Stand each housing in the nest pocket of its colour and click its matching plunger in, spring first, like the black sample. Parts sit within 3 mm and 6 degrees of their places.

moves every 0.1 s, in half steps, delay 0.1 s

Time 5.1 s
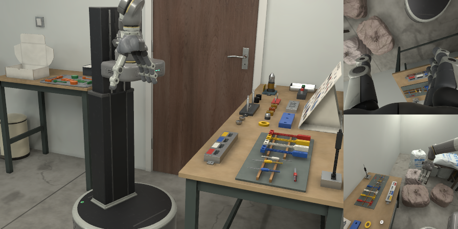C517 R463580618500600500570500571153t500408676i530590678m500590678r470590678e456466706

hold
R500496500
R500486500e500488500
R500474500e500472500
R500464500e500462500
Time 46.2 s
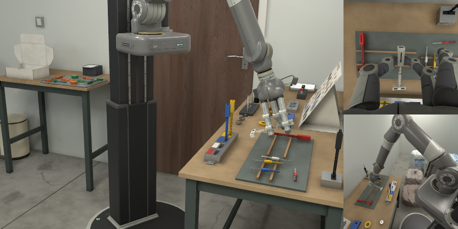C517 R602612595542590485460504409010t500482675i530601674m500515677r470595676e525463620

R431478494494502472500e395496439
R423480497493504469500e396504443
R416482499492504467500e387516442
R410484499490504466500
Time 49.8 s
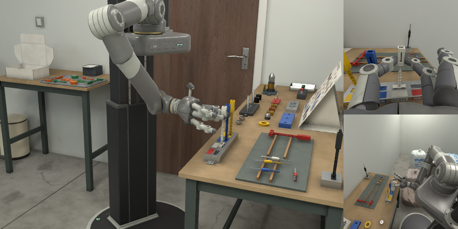C517 R548609599588503453453501412010t500482675i530601674m500515677r470595676e444526594

R502512501
R500506500
hold
R498502499
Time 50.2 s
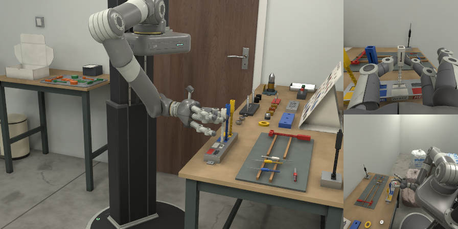C517 R548610599588503453453501412010t500482675i530601674m500515677r470595676e444528594

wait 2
Rt500511496m500481492
Rt500501500m500499500
Rt500499500m500501500
Rt500498500m500502500
Rt500497499m500503499
Rt500492500i500507496m500508500r500508496
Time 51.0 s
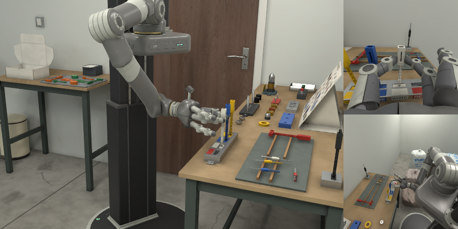C517 R548611599588504453453501412016t500479675i530601674m500518678r470595676e444528594

Rt500491500i500513491m500509500r500517491
Rt500495500i500517488m500506500r500517490
Rt500498500i500516488r500516489
Ri500512491r500514489
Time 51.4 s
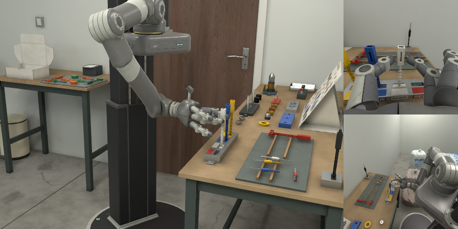C517 R548611599588504453453501412031t500472675i530617663m500526678r470613666e444528594

Ri500507494r500511491
hold
Ri500501499r500504497
hold
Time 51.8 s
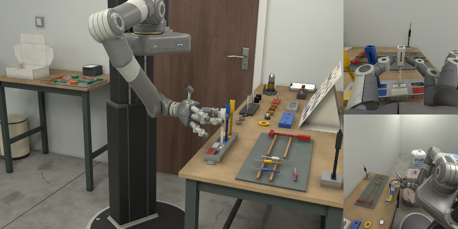C517 R548611599588504453453501412031t500472675i530621661m500526678r470624657e444528594

Ri500503497
R497492501499498502500i500504496
R492478503500496504500e505458493
R490462504504494510500i500503497e512426492
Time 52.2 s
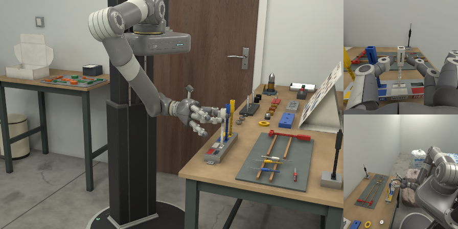C517 R547609599589505454454500411031t500472675i530621660m500526678r470625657e445524594

R492448503507490516500e520390493
R506444500507488520500e524372499
R522448498509488525500i500503497e538364507
R539456500512488529500
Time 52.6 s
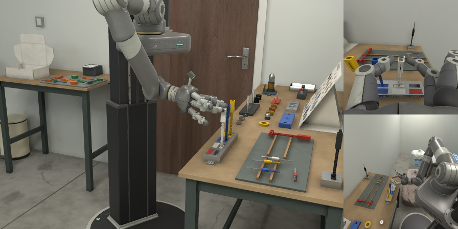C517 R548598600590521462461499408031t500472675i530620661m500526678r470625657e450497593

R554466500512488529500i500503497
R568476501512488530500i500503497
R576484504513490533500i500503497
R581492508513494533500i500503497
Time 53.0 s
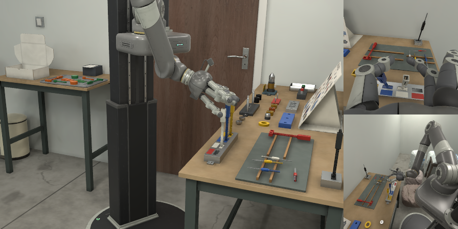C517 R562593600585545473470501405031t500472675i530618663m500526678r470625657e471471599

R587500513513496533500i500503497e617420551
R591506515513496533500e620432556
R594510518512496535500i500505496
R591514521512498535500i500506495
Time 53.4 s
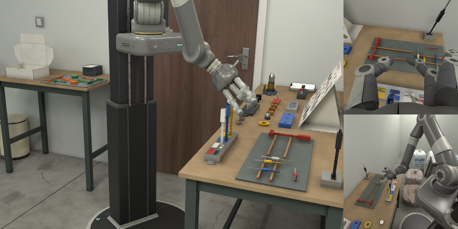C517 R582595604572567481472503404031t500472675i530616665m500526678r470625657e496457610

R584518523511500532500
R577520522507500531500i500505496
R572522524506502528500i500505496
R570524524507502526500i500505496
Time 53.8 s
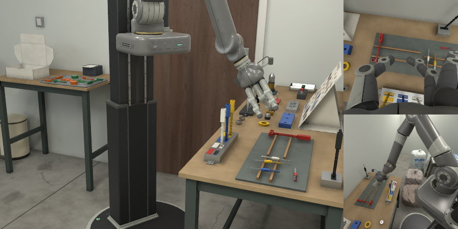C517 R599600609555582487471504404031t500472675i530622660m500526678r470625657e518454623

R566526524507502526500i500503497
R561528524504504527500
R561528526503504525500
R564532528502504527500e590538577
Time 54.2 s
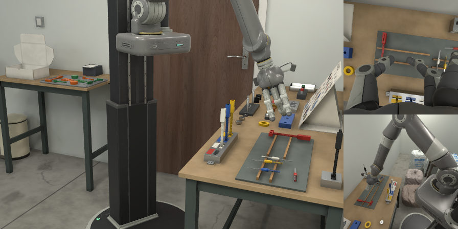C517 R614606615538592490469503405031t500472675i530624657m500526678r470625657e539458639

R564542528503506529500e593558576
R565550530503506531500e589574574
R563552536503506531500e581586567
R553550534500506528500e567588555
